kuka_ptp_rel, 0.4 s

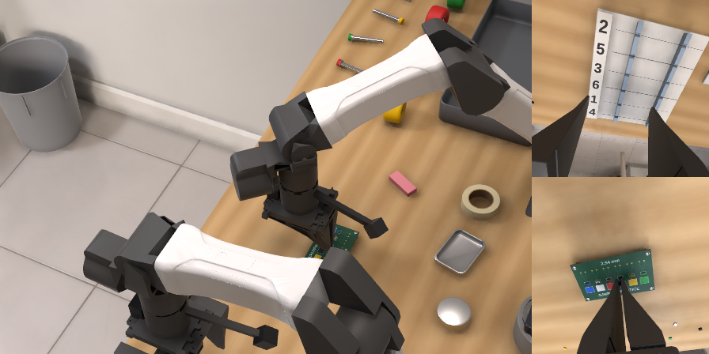R joints 42 42 66 71 90 42, 350 3 815, 0 0 -100, 0 100 0, 4. L joints 1 22 80 77 91 1, 392 297 894, 3 2 -100, -1 100 2, 75. Camera 4 717 1955, 34 -54 -77, -89 -45 -7

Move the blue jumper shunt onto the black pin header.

R: PTP_REL {A1 -0.02, A2 -0.15, A3 0.79, A4 -0.83, A5 0.08, A6 -0.02}
R: GRIP(0.0)
